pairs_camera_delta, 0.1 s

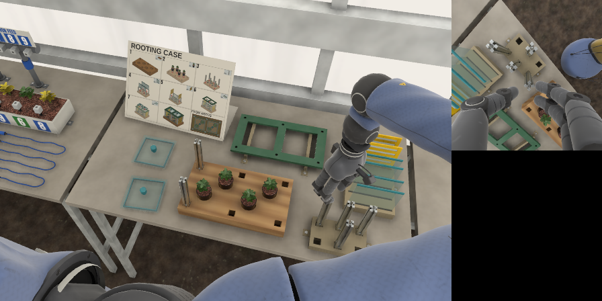R 302 109 1038, 1 61 79, -86 40 -30, 30, tips 0 -27 177, 15 25 178, -15 26 178. Base. Camera 1111, -1 -61 -79

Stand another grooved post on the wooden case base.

position x=-1 y=+7 z=+8 rotation rx=+0.0 ry=-0.4 rz=-0.4 grip=+1 thumb thumb_x=+0 thumb_y=-1 thumb_z=+0 index index_x=+0 index_y=+0 index_z=+0 middle middle_x=+0 middle_y=+0 middle_z=+0 | base forward=+0 left=+0 turn_left=+0.0
